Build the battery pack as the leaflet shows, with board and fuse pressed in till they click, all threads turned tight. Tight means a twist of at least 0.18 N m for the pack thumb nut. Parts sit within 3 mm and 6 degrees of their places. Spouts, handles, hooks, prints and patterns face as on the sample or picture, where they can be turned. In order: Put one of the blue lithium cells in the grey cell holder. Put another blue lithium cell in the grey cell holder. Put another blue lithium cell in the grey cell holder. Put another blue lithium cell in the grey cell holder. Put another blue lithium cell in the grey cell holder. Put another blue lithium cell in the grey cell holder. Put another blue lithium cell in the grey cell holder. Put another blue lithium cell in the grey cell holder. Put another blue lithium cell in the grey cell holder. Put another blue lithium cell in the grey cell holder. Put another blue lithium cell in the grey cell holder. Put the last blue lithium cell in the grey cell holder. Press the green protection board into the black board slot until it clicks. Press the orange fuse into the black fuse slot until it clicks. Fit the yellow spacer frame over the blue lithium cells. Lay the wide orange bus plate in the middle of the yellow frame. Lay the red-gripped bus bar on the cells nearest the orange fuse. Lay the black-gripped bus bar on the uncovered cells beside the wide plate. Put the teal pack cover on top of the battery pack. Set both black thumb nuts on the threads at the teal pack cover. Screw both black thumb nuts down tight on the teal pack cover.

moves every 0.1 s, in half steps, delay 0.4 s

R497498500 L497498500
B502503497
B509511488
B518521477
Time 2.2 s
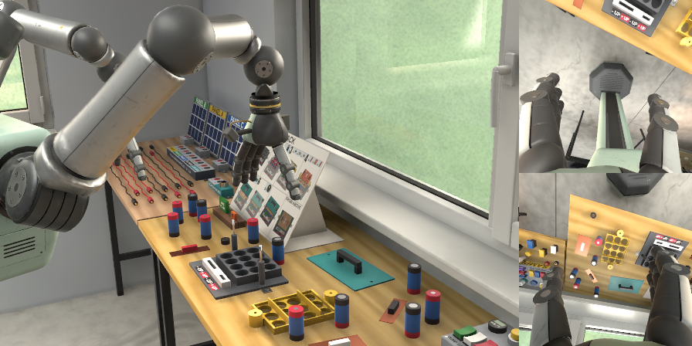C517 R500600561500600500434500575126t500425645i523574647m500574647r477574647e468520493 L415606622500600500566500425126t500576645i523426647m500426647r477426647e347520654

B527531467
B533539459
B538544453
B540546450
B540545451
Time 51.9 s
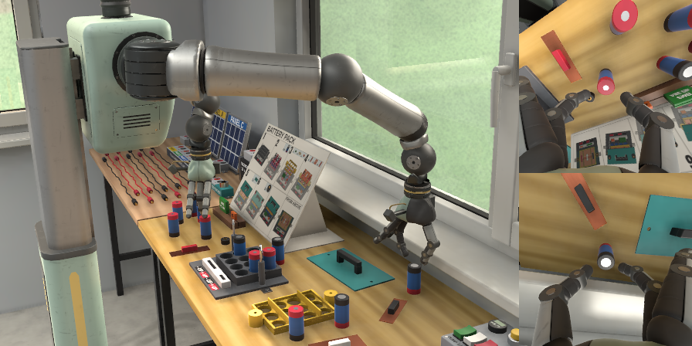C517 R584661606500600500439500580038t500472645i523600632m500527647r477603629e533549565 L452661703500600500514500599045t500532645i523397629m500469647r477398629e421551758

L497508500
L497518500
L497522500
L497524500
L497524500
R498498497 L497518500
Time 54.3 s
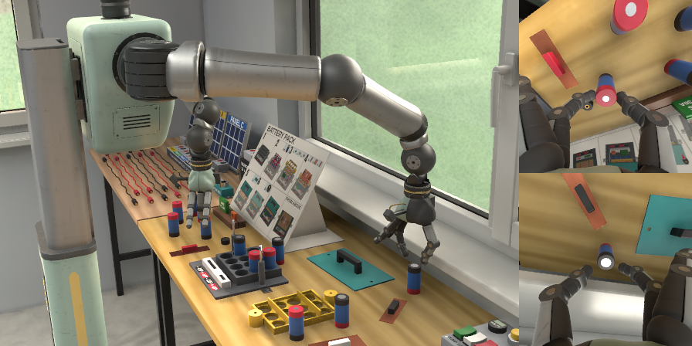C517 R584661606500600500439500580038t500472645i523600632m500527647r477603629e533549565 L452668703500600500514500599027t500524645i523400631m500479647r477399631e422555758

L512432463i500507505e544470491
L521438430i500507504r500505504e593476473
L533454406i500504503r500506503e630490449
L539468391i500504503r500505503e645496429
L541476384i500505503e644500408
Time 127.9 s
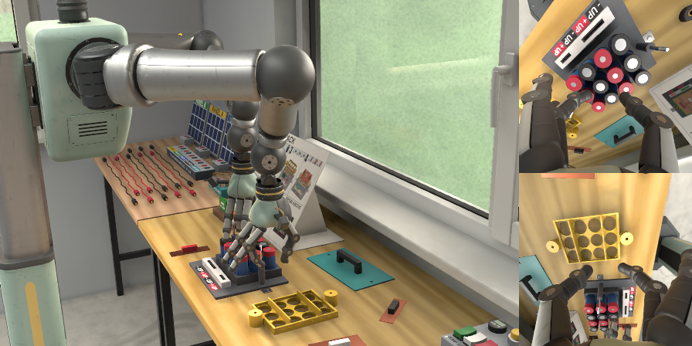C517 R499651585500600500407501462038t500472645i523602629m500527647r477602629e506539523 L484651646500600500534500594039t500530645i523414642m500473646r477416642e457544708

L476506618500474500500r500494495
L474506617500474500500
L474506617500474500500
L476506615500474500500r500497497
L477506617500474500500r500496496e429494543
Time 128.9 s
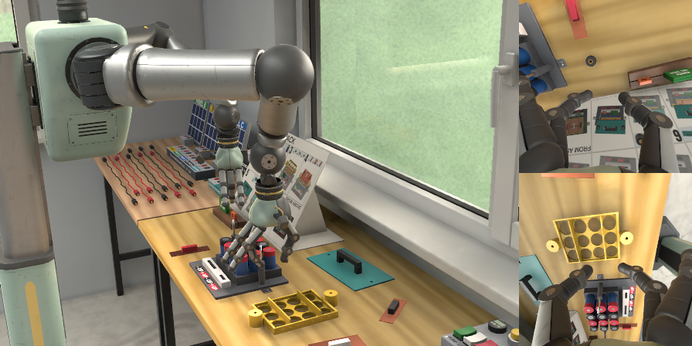C517 R499651585500600500407500462038t500472645i523602629m500527647r477602629e506539523 L471653709500600500486500599038t500529645i523398629m500473646r477400631e417541744

L481528589502480499500e482510506
L488538560502486499500e500514500
L493538531e510520497
L499528508502498499500
L499516498
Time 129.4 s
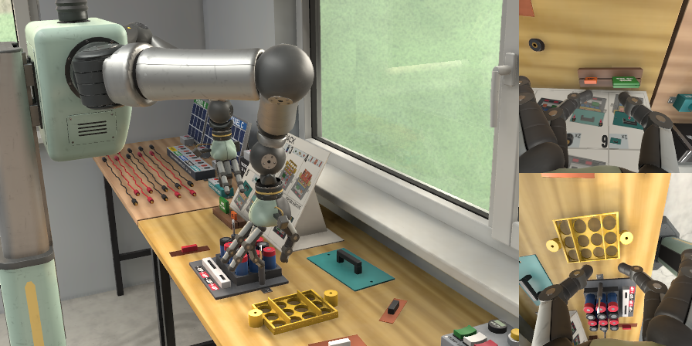C517 R499651585500600500407501462038t500472645i523602629m500527647r477602629e506539523 L465656740500600500463500593038t500529645i523398629m500473646r477400631e404543749

hold
hold
hold
hold
hold
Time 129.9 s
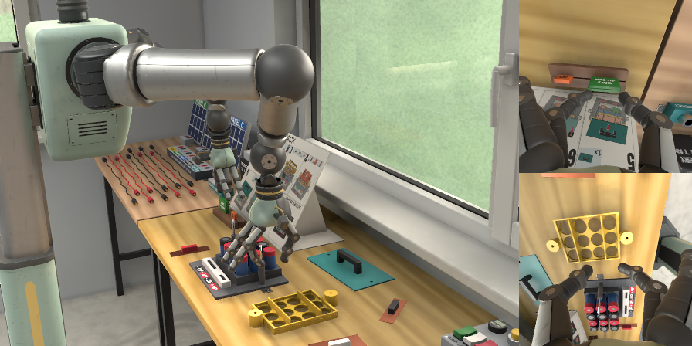C517 R499651585500600500407500462038t500472645i523602629m500527647r477602629e506539523 L464665746500600500459500591038t500529645i523398629m500473646r477400631e405546748

hold
hold
L500498497
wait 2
Lt500501500m500499500
Lt500504500m500495500
Lt500508500m500492500
Lt500511500m500489500
Lt500512500m500488500
Lt500510500
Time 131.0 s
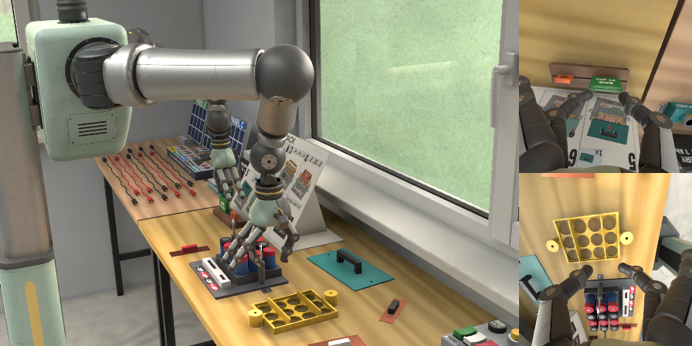C517 R499651585500600500407500462038t500472645i523602629m500527647r477602629e506539523 L464664746500600500459500591039t500529645i523398629m500473646r477400631e405546748

hold
hold
hold
L498504497
L498514497498500501500
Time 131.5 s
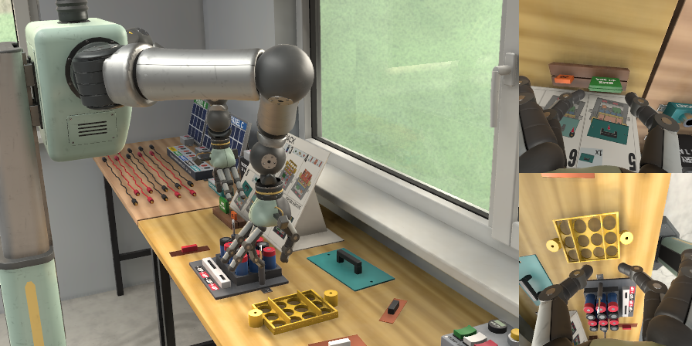C517 R499651585500600500407500462038t500472645i523602629m500527647r477602629e506539523 L464664746500600500459500591065t500542645i523398629m500459646r477400631e405546748

L498522497
L499524496
L499524498
L499520498
L498514497
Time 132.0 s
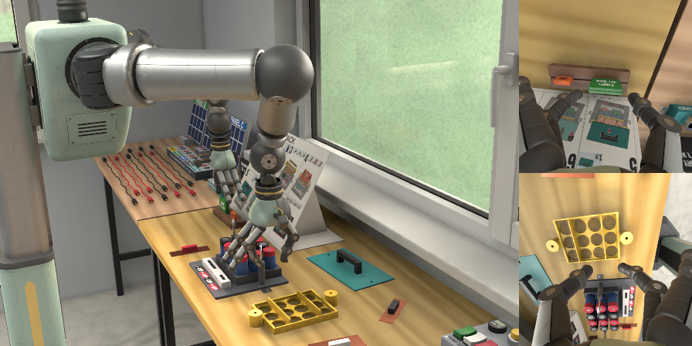C517 R499651585500600500407500462038t500472645i523602629m500527647r477602629e506539523 L464667745500600500459500591069t500544645i523398629m500458646r477400631e406548748

hold
hold
Lt500499500m500501500r500497498
Lt500496500m500504500
Lt500495500m500505500
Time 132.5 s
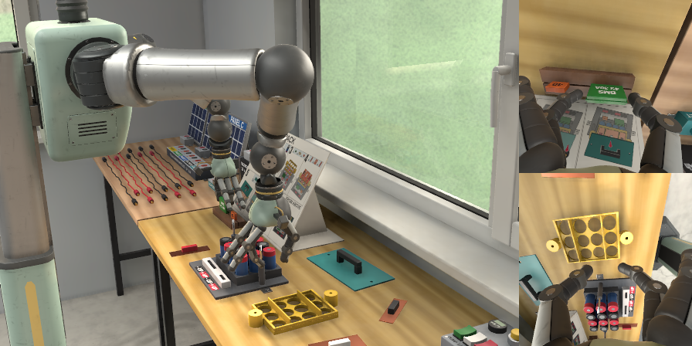C517 R499651585500600500407500462038t500472645i523602629m500527647r477602629e506539523 L464672745500600500459500591069t500544645i523398629m500458646r477400631e408551747

Lt500495500m500505500
Lt500495500m500505500
Lt500495500m500505500
Lt500495500m500505500
Lt500499500m500501500
Lt500488498i500503502m500519496r500503503
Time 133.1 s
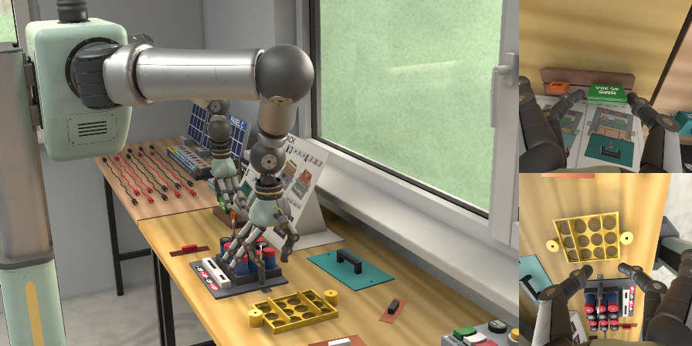C517 R499651585500600500407500462038t500472645i523602629m500527647r477602629e506539523 L464672745500600500459500591060t500540645i523398629m500462646r477398629e408551747

Lt500476494i500506505m500537488r500506505
Lt500467489i500506505m500547479
L499492498i500506505m500545480r500506505
L499482498t500466488i500506505m500546479r500506505
L499470498i500507505r500507505
L497460500t500467489i500507504r500507505
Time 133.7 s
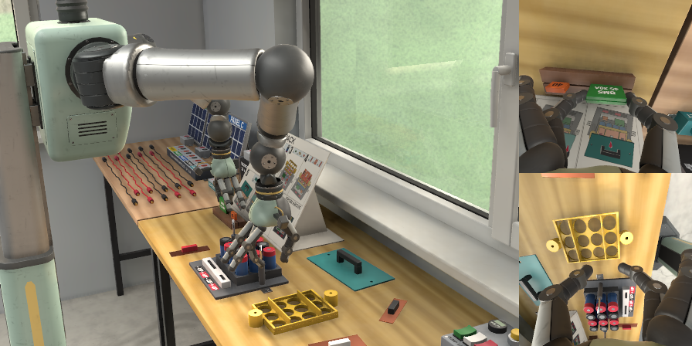C517 R499651585500600500407500462038t500472645i523602629m500527647r477602629e506539523 L464672745500600500459500591052t500537645i523402633m500467646r477402633e408551747

L497446487i500507504
L497434470i500507504r500505503e491464505
L496438440i500507504
L495456405501502502500i500507504
L493474381r500504502
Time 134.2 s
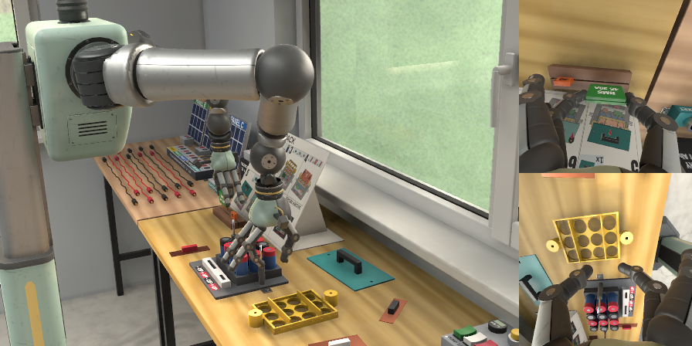C517 R499651585500600500407500462038t500472645i523602629m500527647r477602629e506539523 L464664744500600500459500591051t500536644i523412640m500467646r477410639e404547748

L494484375
L493490374e555500483
L493490374498502501500i500501500r500503502
L493490374
L491490372500502500500
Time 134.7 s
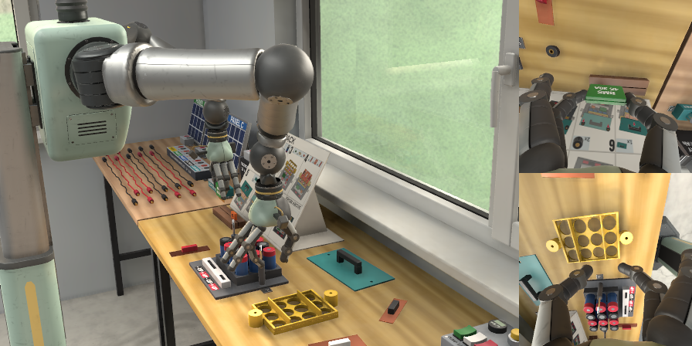C517 R499651585500600500407500462038t500472645i523602629m500527647r477602629e506539523 L463653719500600500460499591051t500536644i523420644m500467646r477416642e407543748

L491490372i500501500r500501500e589508448
L493490374r500499499e592506439
L493490374e589510433
L493490374498502501500r500501500e588514421
L492494382e580518414
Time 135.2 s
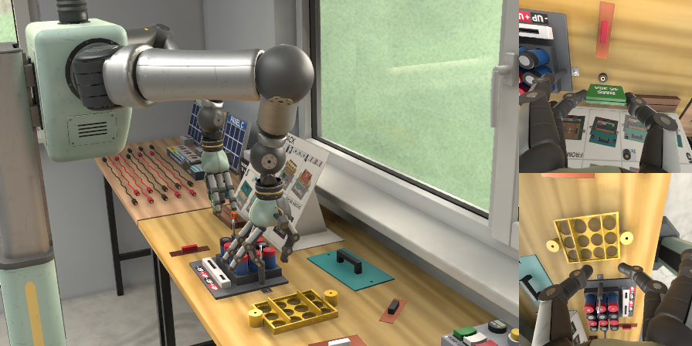C517 R499651585500600500407500462038t500472645i523602629m500527647r477602629e506539523 L462651684500600501461499592051t500536644i523421645m500467646r477419644e428544738

L492502389e574510409
L495520415499500498500r500503501e555510421
L495536445
L496548472
L497554490
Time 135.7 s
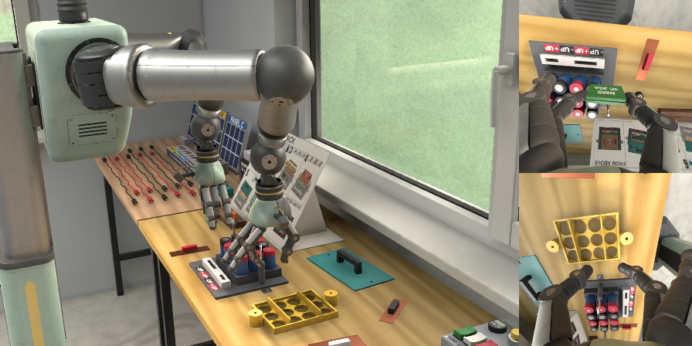C517 R499651585500600500407501462038t500472645i523602629m500527647r477602629e506539523 L460650651499600500462499592051t500536644i523422645m500467646r477420644e451547716

L496550498
L497538500
L498524501
L498510501
hold
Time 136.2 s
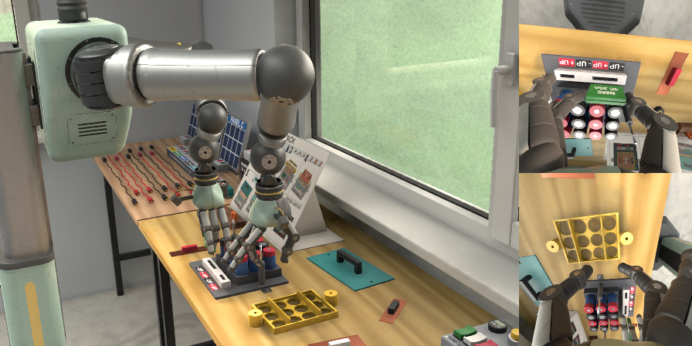C517 R499651585500600500407500462038t500472645i523602629m500527647r477602629e506539523 L460662643499600500462500592051t500536644i523422645m500467646r477422645e456556707

hold
hold
hold
hold
hold
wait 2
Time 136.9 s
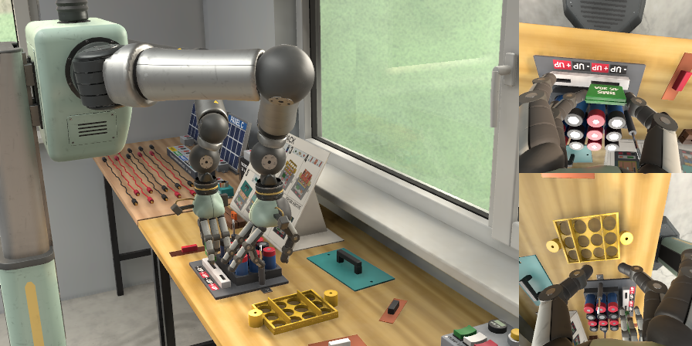C517 R499651585500600500407500462038t500472645i523602629m500527647r477602629e506539523 L460666643500600500462500593051t500536644i523422645m500467646r477422645e455559707

L497500502
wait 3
L500506500
L500512500
L497512500
L498510501
L498510501
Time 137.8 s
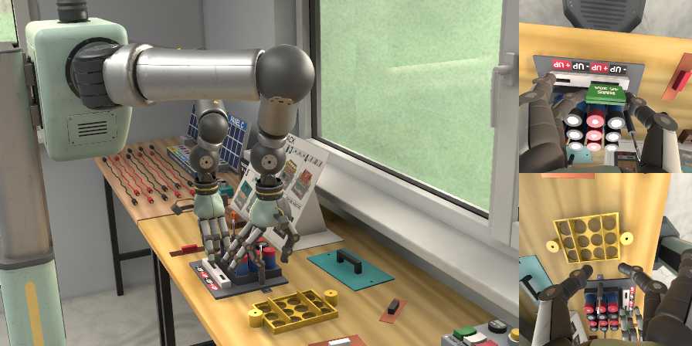C517 R499651585500600500407500462038t500472645i523602629m500527647r477602629e506539523 L460667643500600500462500592051t500536644i523422645m500467646r477422645e455559707

L497508500
L497510500
L498512501
L497512502
L497510502
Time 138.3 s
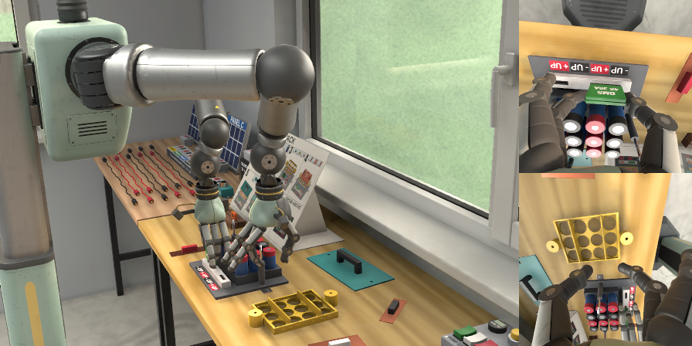C517 R499651585500600500407501462038t500472645i523602629m500527647r477602629e506539523 L460669643500600500462500593051t500536644i523422645m500467646r477422645e455561706

L498510501
L498512501
hold
hold
L493510501
